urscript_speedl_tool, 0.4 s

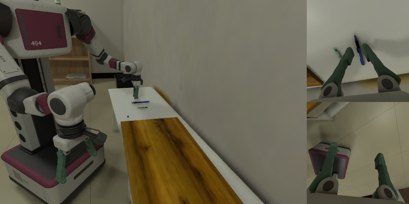R -199 391 355, 0 100 0, -43 0 -90, 100. L -93 452 1043, 0 100 0, -32 0 95, 24. Camera 510, 3 43 90, 100 -7 0

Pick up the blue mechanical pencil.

speedl(in_tool([0.000, 0.000, 0.000, 0.00, 0.00, 0.00]), a=5) # right
rq_move(0) # right
speedl(in_tool([0.000, -0.004, 0.097, 0.00, 0.00, 0.00]), a=5) # left
rq_move(194) # left
